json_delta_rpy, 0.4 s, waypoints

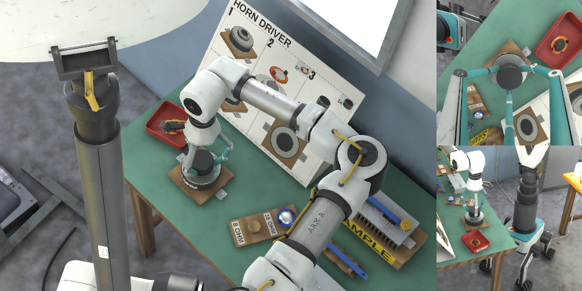R 530 -46 76, 0 0 -100, 96 -29 0, 52, tips 0 -31 199, 28 16 199, -29 17 199. Camera -304 -195 1630, 50 6 -87, 19 -98 3

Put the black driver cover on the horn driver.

{"arm": {"position": {"x": 2.7, "y": 0.7, "z": -1.3}, "rotation": {"roll": 0.3, "pitch": -0.2, "yaw": -58.0}, "grip": 0.21, "thumb": {"thumb_x": 0.0, "thumb_y": 23.8, "thumb_z": -6.0}, "index": {"index_x": -30.7, "index_y": -17.1, "index_z": -10.9}, "middle": {"middle_x": 31.0, "middle_y": -20.0, "middle_z": -12.0}}}
